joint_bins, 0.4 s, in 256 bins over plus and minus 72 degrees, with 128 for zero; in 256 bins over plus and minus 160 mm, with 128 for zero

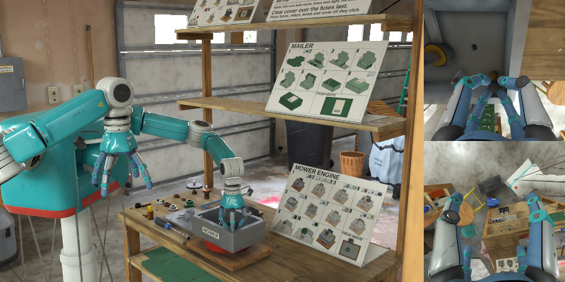R joints 73 75 -39 111 107 -113 -33, 388 -325 444, 0 1 -100, 0 100 1, 126, tips 0 -73 123, 72 0 123, 0 72 123, -72 0 123. L joints 70 37 -77 77 -100 77 68, 519 176 137, 1 -1 -100, 97 25 1, 18, tips 0 17 122, 17 0 123, 0 -15 123, -14 0 122. Torso joints 639. Base. Camera 906 -1187 751, -31 93 -21, 95 32 -2

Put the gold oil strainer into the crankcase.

128 128 128 128 128 128 128 255 128 128 128 128 128 128 128 128 128 128 128 128 129 129 129 129 129 129 129 42 128 128 128 128 128 128 128 128 128 127 128 128 128 128 128 128
